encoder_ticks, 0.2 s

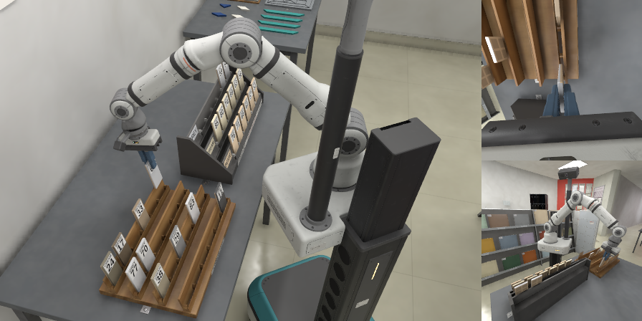R joints -65 43 85 3 64 101, 293 522 164, -12 -16 -98, 59 78 -20, 6. Torso joints 591. Base. Camera -706 648 1113, 66 -28 -69, -38 -92 1
1308,2535,3014,2079,2773,3194,6,591,0,0,2048

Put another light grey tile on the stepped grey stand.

1334,2494,2991,2072,2839,3174,0,591,0,0,2048
